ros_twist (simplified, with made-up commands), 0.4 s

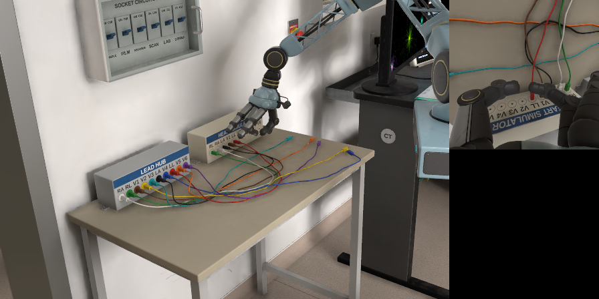R 682 -335 74, 22 16 -96, 50 83 26, 15, tips 0 -20 158, 30 125 157, 0 18 160, -30 125 157. Base. Camera 259 1490 799, 27 -88 -38, -96 -27 -6

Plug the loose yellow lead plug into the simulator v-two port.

twist: {linear: {x: -0.218, y: -0.043, z: 0.007}, angular: {x: -0.02, y: 0.16, z: -1.16}}
gripper: {position: 0.016}
thumb: {thumb_x: 0.000, thumb_y: 0.000, thumb_z: 0.000}
index: {index_x: 0.000, index_y: 0.000, index_z: 0.000}
middle: {middle_x: 0.000, middle_y: 0.000, middle_z: 0.000}
ring: {ring_x: 0.000, ring_y: 0.000, ring_z: 0.000}
cmd_vel: {linear: {x: 0.000, y: 0.000}, angular: {z: 0.000}}
